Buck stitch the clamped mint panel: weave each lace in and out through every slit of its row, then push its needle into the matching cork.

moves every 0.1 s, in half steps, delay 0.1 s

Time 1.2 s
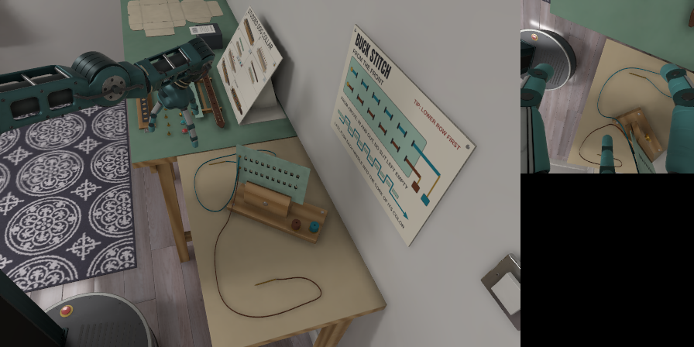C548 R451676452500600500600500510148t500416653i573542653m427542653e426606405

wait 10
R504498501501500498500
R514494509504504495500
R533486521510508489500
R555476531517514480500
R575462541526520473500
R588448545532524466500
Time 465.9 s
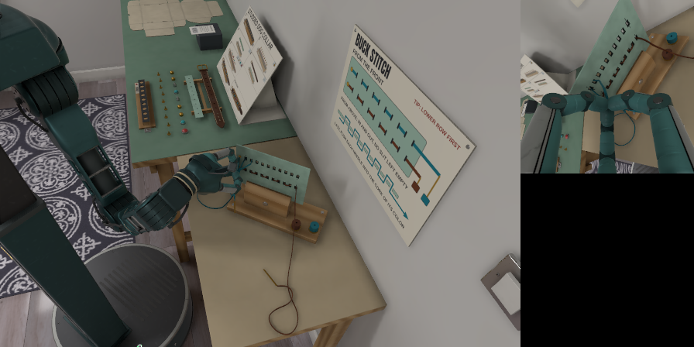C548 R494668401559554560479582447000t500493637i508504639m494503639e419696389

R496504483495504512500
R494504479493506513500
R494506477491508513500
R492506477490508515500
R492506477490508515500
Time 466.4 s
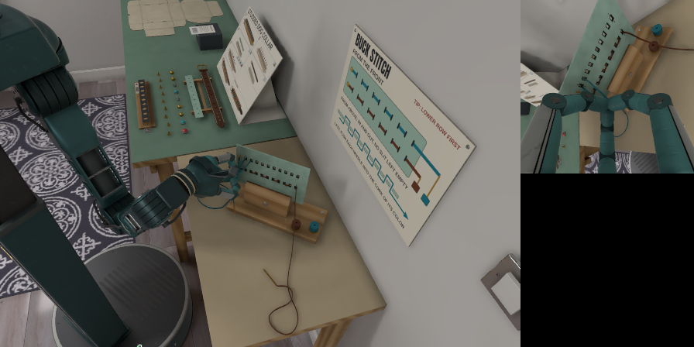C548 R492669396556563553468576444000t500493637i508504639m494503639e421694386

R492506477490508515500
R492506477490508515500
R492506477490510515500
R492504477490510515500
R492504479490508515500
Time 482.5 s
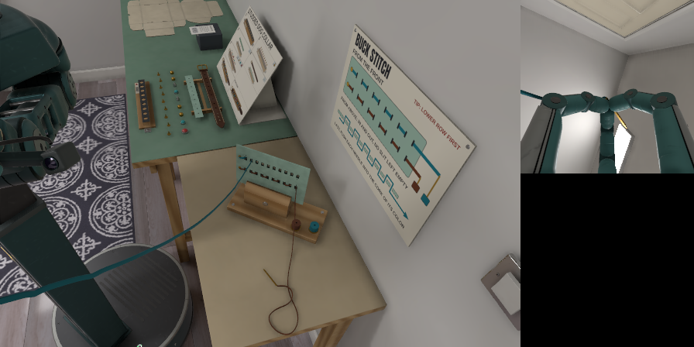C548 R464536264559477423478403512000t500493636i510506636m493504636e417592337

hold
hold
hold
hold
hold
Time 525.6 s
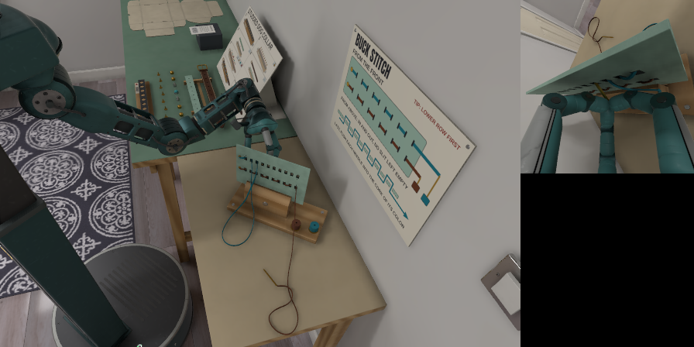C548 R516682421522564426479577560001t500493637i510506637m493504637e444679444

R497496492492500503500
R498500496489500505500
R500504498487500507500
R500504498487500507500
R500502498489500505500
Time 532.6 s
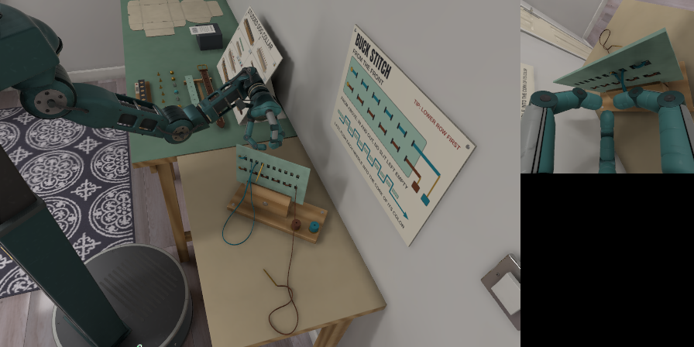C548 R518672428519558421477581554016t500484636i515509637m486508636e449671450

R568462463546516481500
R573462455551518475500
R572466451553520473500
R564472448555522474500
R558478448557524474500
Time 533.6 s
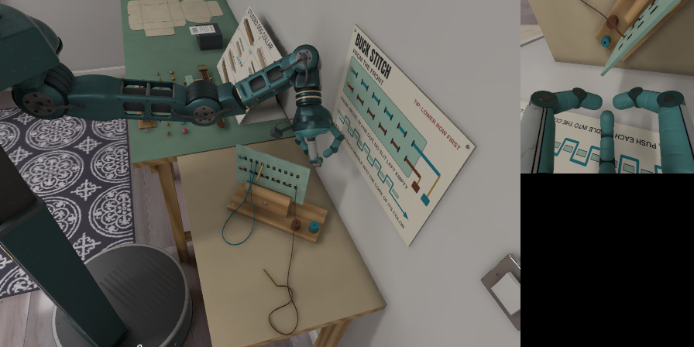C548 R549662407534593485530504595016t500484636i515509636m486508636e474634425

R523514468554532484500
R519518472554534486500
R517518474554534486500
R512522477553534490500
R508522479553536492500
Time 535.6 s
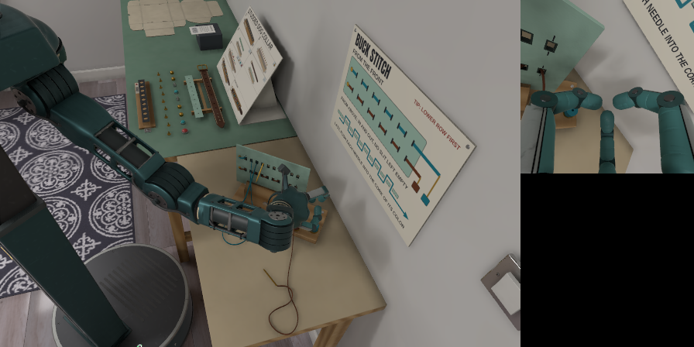C548 R547682389574543551563482424016t500484636i515509636m486508636e457658378

R455516509558512524500
R448514515560508526500
R444510520560502526500
R437506523560496526500
R433504527560492526500
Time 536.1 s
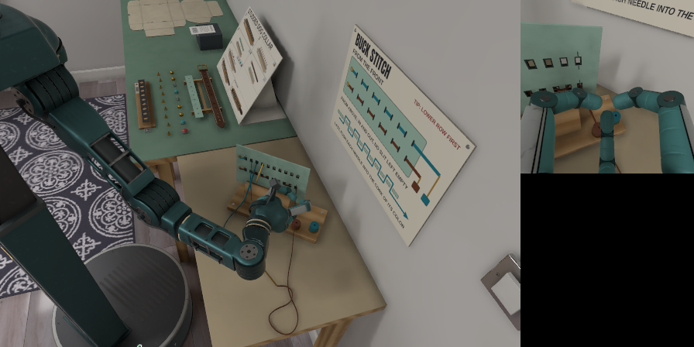C548 R534685392571530564552539424016t500484636i515509636m486508636e447672378

R428500533556486524500
R426498534552480524500
R430496533544478519500
R439496530535480514500
R453496525525482511500
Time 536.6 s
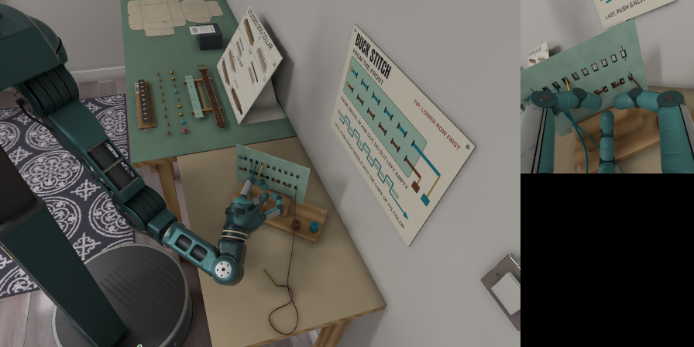C548 R515685401556509582545580460016t500484636i515509636m486508636e436684383

R468496519517486506500
R483498510510492503500
hold
hold
hold
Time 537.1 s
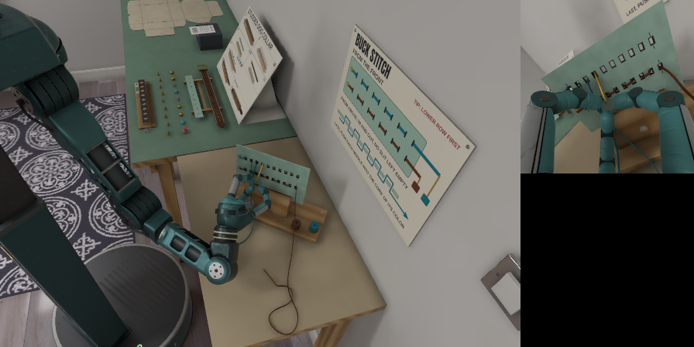C548 R507684405548500588544587476016t500484636i515509636m486508636e433688386

R504498500500504504500
R508496503499508510500
R512494503498510516500
R512492503500512520500
R510490503499516526500
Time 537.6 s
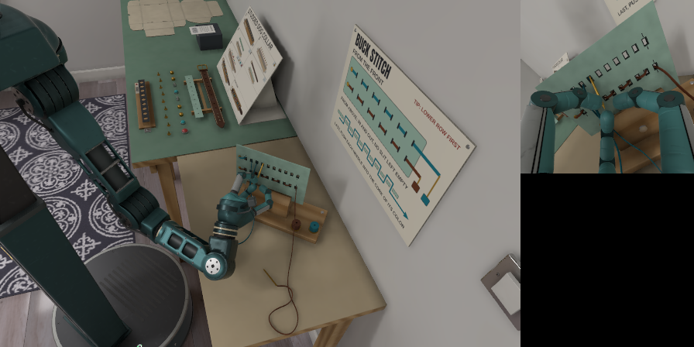C548 R509683405552505585535590473016t500484636i515509636m486508636e431690387

R508490503499520530500
R504486502499520532500
R500486502501520532500
R496486502501520532500
R494488501499520530500
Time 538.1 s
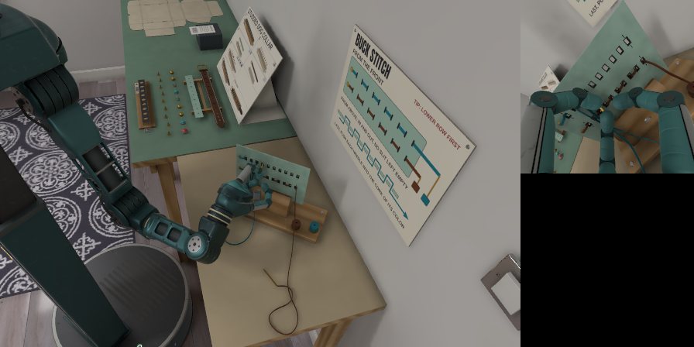C548 R511680406562522575503595469016t500484636i515509636m486508636e422696392

R492488501497520530500
R492490503499520530500
R492492503499520530500
R491492505497522530500
R489494507499522530500
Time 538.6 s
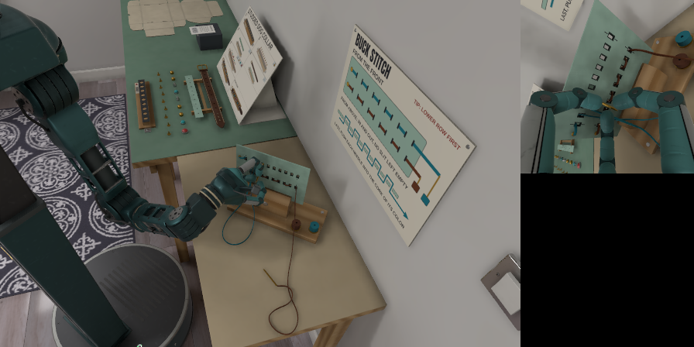C548 R509678406566542562470591470016t500484636i515509636m486508636e417699397

R491496507499524528500
R491498509499524526500
R493498511499524524500
R493498511502520520500
R495496508502516516500
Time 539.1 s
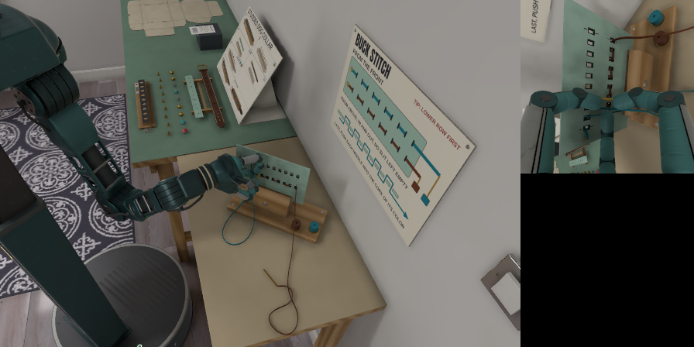C548 R507678408565559548444580479016t500484636i515509636m486508636e415700400

R504498502501512510500
R514500498499506506500
R520508502
R517514510
R506516515
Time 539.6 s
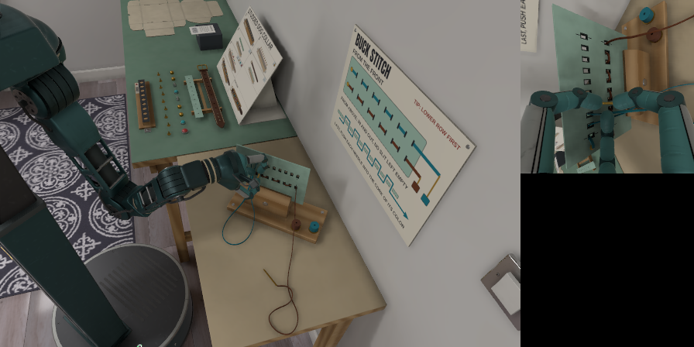C548 R509678408564563544437576483016t500484636i515509636m486508636e417700401

R498514516
R501512514
R509512511
R509510507
R504504502
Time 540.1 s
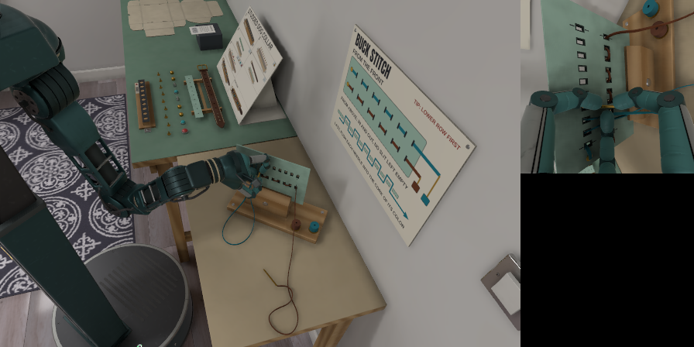C548 R511682412564563543437576483016t500484636i515509636m486508636e415700404

hold
hold
hold
hold
hold
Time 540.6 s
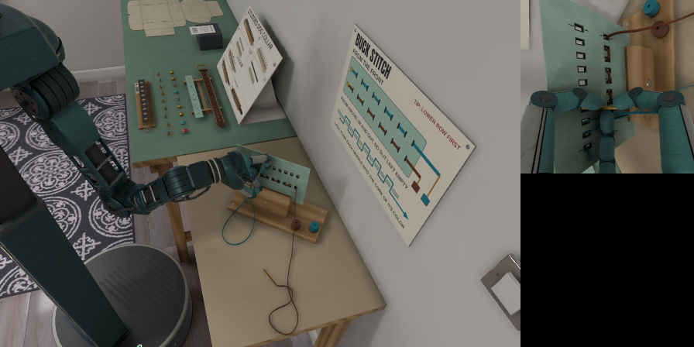C548 R511682412564563544437576483016t500484636i515509636m486508636e415701404

hold
hold
hold
hold
hold
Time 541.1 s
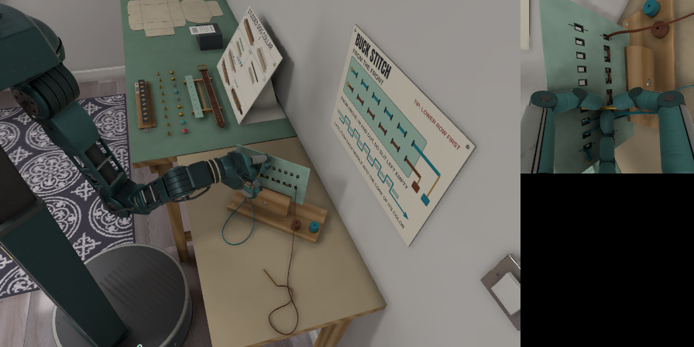C548 R511682412564563544437576483016t500484636i515509636m486508636e415701404

Rt500505500i496498500m504498500
hold
Rt500505500i496498500m504498500
Rt500504500i496497500m504498500
Rt500504500i496497500m504498500
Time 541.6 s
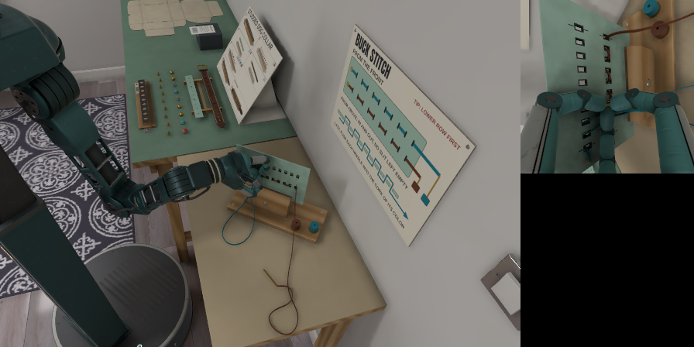C548 R511682412564563544437576483007t500489636i511506637m490506636e415701404

Rt500504500i496497500m504498500
Rt500505500i495497500m504497500
Rt500505500i495497500m505497500
R498502496t500506499i494497499m506497499
R495506489t500507498i493496498m507496498
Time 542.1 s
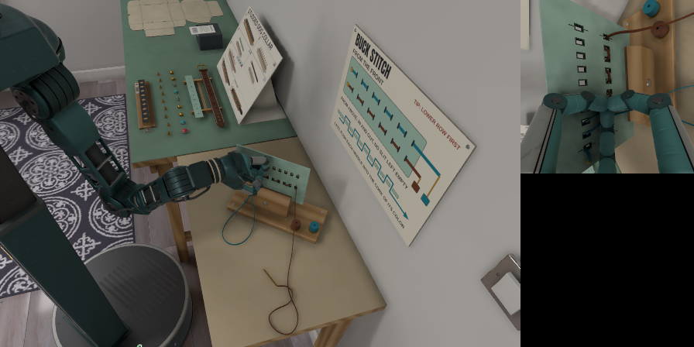C548 R511682412564563544437576483000t500493639i507504639m493504639e415701404

R492510483t500506496i494496495m506496495
R492510483t500511491i488493489m512493489
R493508489t500515487i482490483m518489483
Rt500518485i479488480m522487479
hold
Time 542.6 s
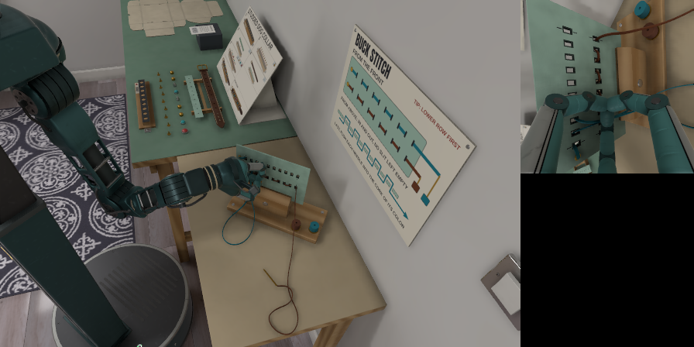C548 R509685408564563544437576483000t500494639i506503638m494503639e413701403

Rt500502498i498499498m502499498
Rt500501498i499499498m501499498
Rt500501497
Ri497498497m503498497
Rt500504496i495497496m505497496
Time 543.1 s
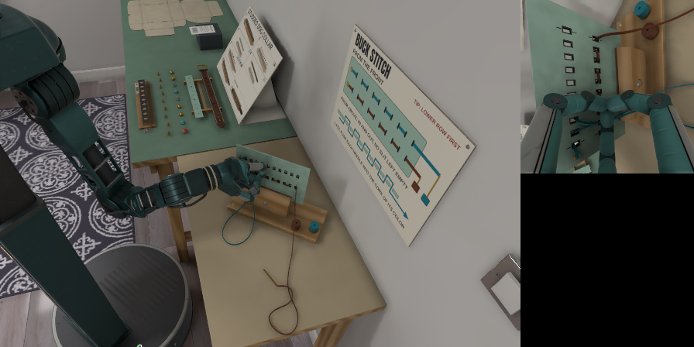C548 R509685409564563544437576483000t500492639i507504638m493504639e413701403

hold
hold
hold
hold
hold
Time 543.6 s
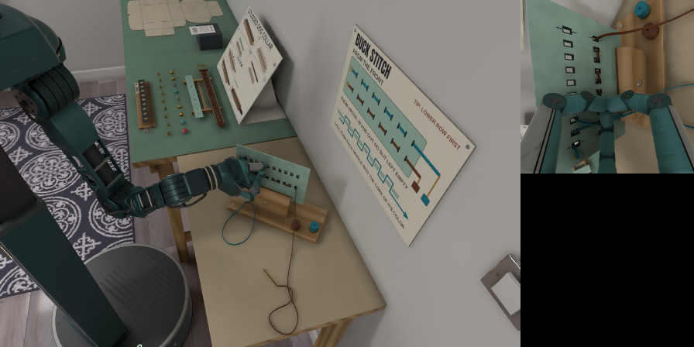C548 R509685409564563544437576483000t500492638i507504637m493504638e413701403

Ri496498497
hold
Rt500503497
hold
hold
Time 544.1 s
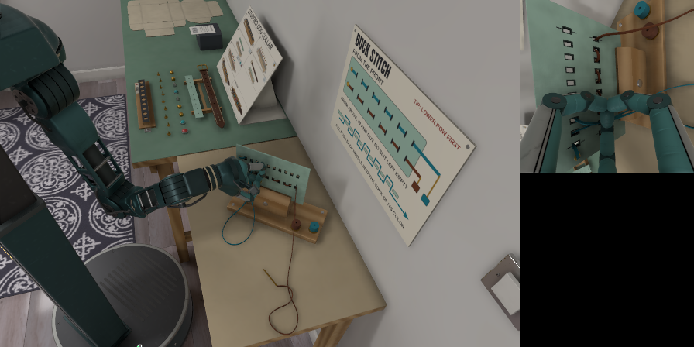C548 R509685409564563544437576483000t500492638i507504637m493504638e413701403

Rm504498497
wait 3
Rt500502497i497499497m503498497
Rt500497498i502501498m498501498
Rt500492499i507504499m493504499
Rt500490500i509505500m491505500
Ri507504501
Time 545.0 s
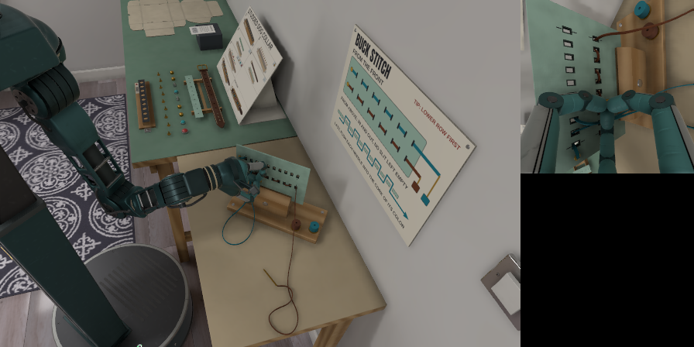C548 R509685409564563544437576483005t500489636i509505636m491505636e413701403

Rt500497500m497502500
R499500494
R496500479t500501500i499500500
R495498473501496494500
R496498479499486486500
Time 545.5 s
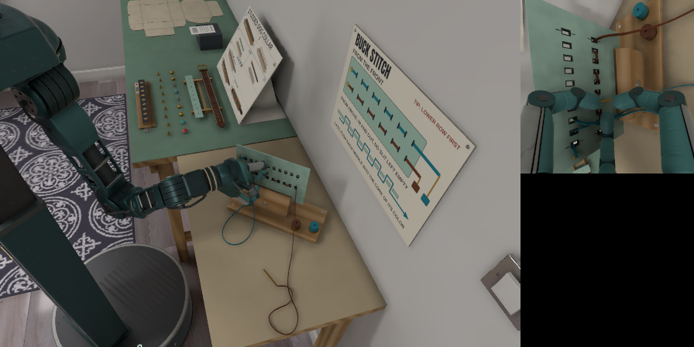C548 R509685407564563544437576483019t500482636i515509636m485509636e413701403

R501498490499478476500t500501500m501499500
R505494494498472466500
R506494497500468458500
R508496501503466450500
R508500503504464448500
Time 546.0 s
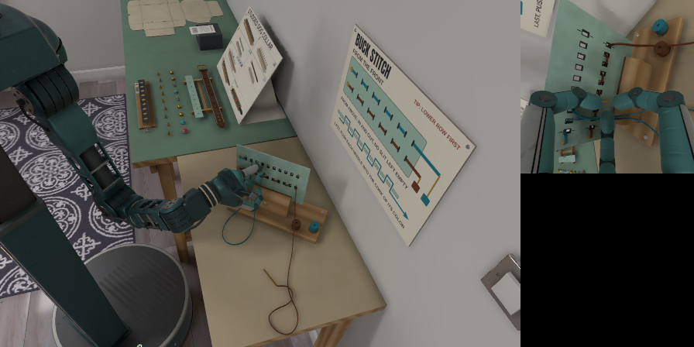C548 R509683404568547557462588472017t500483636i515508636m486508636e414700399

R510502503502466446500
R508504503502466446500
R502508502501468450500
R496508500501470456500
R490506497500474464500
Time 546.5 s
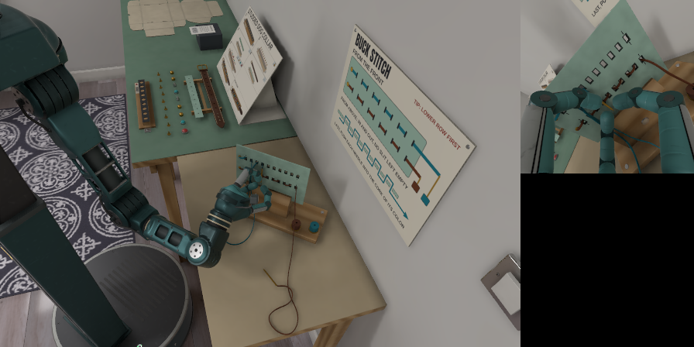C548 R510683405561513578517594471017t500483636i515508636m486508636e424695392

R488504497499480472500
R488504497498484482500
R490502497499490490500
hold
R498500500500498500500
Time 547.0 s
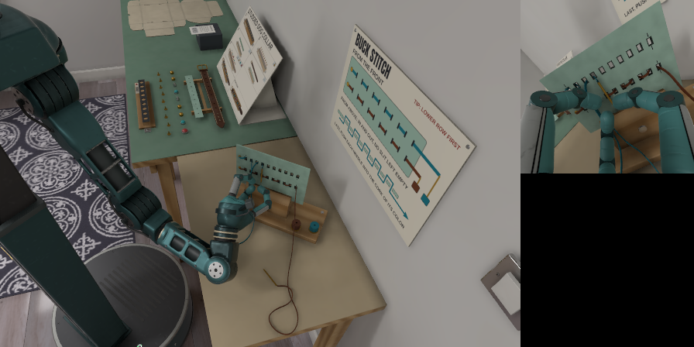C548 R507684405548500588544587476017t500483636i515508636m486508636e433688386

hold
hold
R513498511498498500500
R524496523
R529496529498496502500
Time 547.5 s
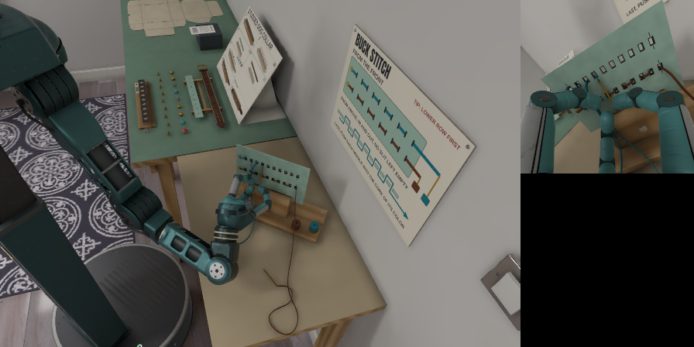C548 R508684405547500588544587476017t500483636i515508636m486508636e434687386

R527498531
R519498528
R505500525
R492500521
R484500516
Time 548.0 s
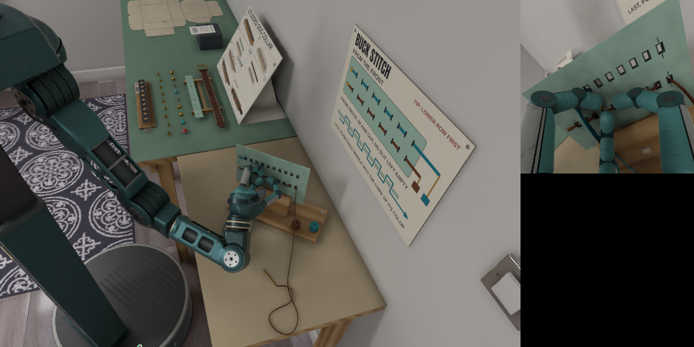C548 R513683413545501589544587476017t500483636i515508636m486508636e438685388

R488498517
R496498518
R501500512
hold
hold
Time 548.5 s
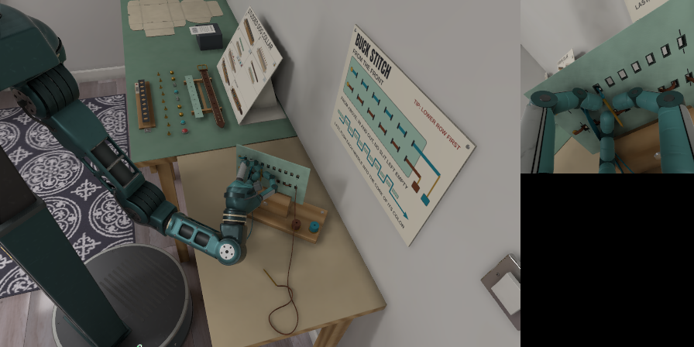C548 R511683417546501589544587476016t500484636i515508636m486508636e434689391

hold
Rm499500501
hold
Rt500499501
hold
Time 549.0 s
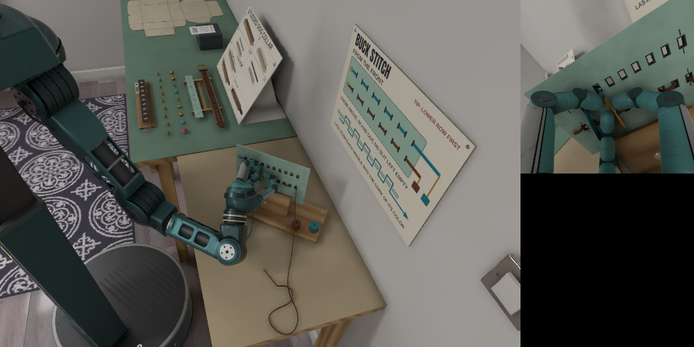C548 R511683417546501589544587477016t500484636i515508636m486508636e435689391

Rt500499502
hold
hold
Rm499501501
hold
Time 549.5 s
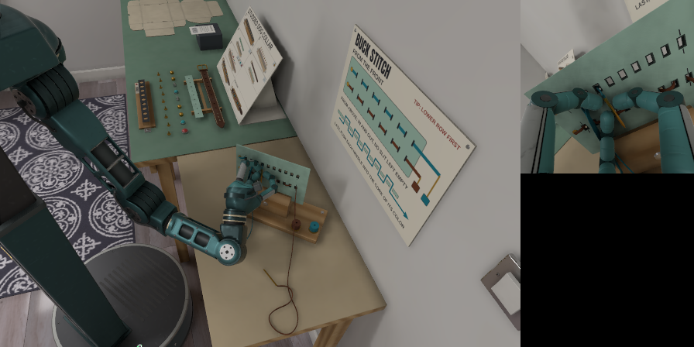C548 R511683417546501589544587477016t500484636i515508636m486508636e435689391

hold
hold
hold
hold
Rt500498502
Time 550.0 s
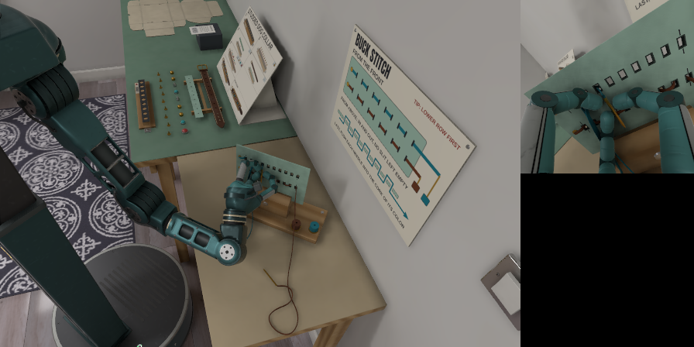C548 R511683417546501589544587477016t500484636i515508636m486508636e435689391

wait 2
Rt500504501i496498500m504498501
Rt500504500m504498500
Rt500505500i496498500m504497500
Rt500504500i496498500m504497500
Rt500504500i496498500m504498500
